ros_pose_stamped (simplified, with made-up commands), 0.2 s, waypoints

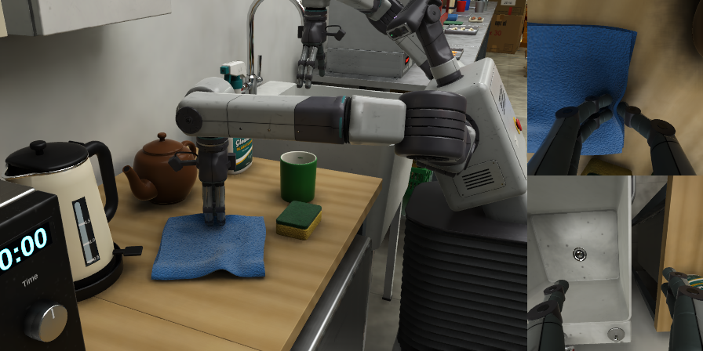R 544 42 191, 0 0 -100, 0 100 0, 126, tips 0 -75 146, 12 74 147, -12 74 147. L 552 580 25, 2 -5 -100, 44 -90 5, 5, tips 0 11 146, 12 -12 148, -12 -11 147. Camera 95 1353 501, 38 -83 -40, -91 -41 0
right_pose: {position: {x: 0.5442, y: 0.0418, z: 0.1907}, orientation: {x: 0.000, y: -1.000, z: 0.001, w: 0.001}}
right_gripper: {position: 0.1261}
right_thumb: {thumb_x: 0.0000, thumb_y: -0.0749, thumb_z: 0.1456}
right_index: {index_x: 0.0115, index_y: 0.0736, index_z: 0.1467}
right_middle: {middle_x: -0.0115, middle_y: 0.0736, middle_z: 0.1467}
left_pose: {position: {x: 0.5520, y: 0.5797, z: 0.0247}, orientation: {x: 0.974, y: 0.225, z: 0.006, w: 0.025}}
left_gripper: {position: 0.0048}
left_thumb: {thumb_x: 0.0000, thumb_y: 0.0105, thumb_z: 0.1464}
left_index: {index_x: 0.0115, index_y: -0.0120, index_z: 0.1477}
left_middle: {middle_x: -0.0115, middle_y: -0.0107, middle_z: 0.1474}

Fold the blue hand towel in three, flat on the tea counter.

right_pose: {position: {x: 0.5444, y: 0.0422, z: 0.1906}, orientation: {x: 0.000, y: -1.000, z: 0.001, w: 0.001}}
left_pose: {position: {x: 0.5522, y: 0.5814, z: 0.0226}, orientation: {x: 0.974, y: 0.225, z: 0.008, w: 0.039}}
left_gripper: {position: 0.0000}
left_thumb: {thumb_x: 0.0000, thumb_y: 0.0097, thumb_z: 0.1454}
left_index: {index_x: 0.0115, index_y: -0.0041, index_z: 0.1467}
left_middle: {middle_x: -0.0115, middle_y: -0.0037, middle_z: 0.1464}
